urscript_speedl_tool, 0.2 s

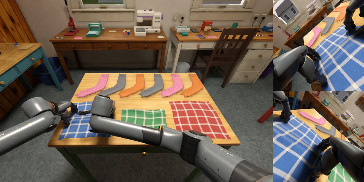R -153 555 425, 0 100 -2, -6 2 100, 76, tips 17 1 124, 28 93 124, 6 94 124, -13 40 66. L -352 556 422, 0 100 2, -4 2 -100, 66, tips 17 -7 124, 27 -88 125, 6 -90 124, -13 -41 64. Base. Head -5 41. Camera 688, 0 66 75, 100 0 0

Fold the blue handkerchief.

speedl(in_tool([0.000, 0.000, 0.000, 0.00, 0.00, 0.00]), a=5) # right
rq_move(54) # right
set_thumb([0.000, 0.000, 0.000]) # right
set_index([0.000, 0.000, 0.000]) # right
set_middle([0.000, -0.006, 0.003]) # right
set_ring([0.000, 0.000, 0.000]) # right
speedl(in_tool([0.001, -0.003, -0.002, 0.00, 0.00, 0.00]), a=5) # left
rq_move(74) # left
set_thumb([-0.001, 0.072, -0.006]) # left
set_index([0.003, -0.032, -0.003]) # left
set_middle([0.000, -0.023, -0.001]) # left
set_ring([0.000, 0.000, 0.014]) # left
set_base([0.000, 0.000, 0.00])
set_head([0.00, 0.00])
